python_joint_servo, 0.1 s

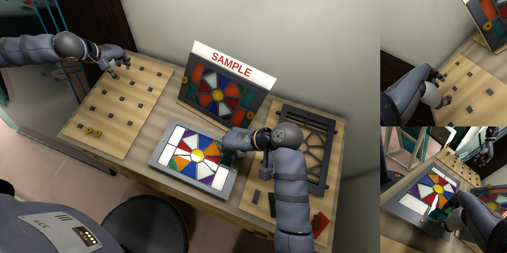R joints 50 40 -44 88 95 -90 -61, 502 -180 48, -7 0 -100, -15 99 1, 8, tips 15 31 124, 15 63 125, 7 45 63, -10 43 56, -22 41 51. L joints 92 68 -97 112 61 -60 52, 550 304 113, 0 0 -100, -100 3 0, 25, tips 15 -19 124, 15 -75 126, 6 -43 74, -10 -40 66, -21 -39 59. Torso joints 672. Base. Camera 270 -194 708, 34 25 -91, 54 -84 -3
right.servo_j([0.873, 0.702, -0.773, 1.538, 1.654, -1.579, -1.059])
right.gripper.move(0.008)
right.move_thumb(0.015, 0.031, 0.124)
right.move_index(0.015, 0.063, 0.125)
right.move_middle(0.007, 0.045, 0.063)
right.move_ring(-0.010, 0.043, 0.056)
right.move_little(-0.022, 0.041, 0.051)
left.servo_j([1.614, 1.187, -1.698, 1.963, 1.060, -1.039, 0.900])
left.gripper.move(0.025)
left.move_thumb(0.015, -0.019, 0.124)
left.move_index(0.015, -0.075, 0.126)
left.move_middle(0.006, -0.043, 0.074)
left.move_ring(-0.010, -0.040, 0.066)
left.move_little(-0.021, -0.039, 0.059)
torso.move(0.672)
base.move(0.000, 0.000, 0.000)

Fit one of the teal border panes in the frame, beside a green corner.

right.servo_j([0.865, 0.703, -0.773, 1.537, 1.651, -1.573, -1.067])
right.gripper.move(0.000)
right.move_thumb(0.016, 0.041, 0.121)
right.move_index(0.017, 0.053, 0.122)
right.move_middle(0.007, 0.045, 0.062)
right.move_ring(-0.011, 0.043, 0.056)
right.move_little(-0.021, 0.041, 0.051)
left.move_middle(0.006, -0.044, 0.074)
left.move_ring(-0.010, -0.041, 0.066)
left.move_little(-0.022, -0.039, 0.059)
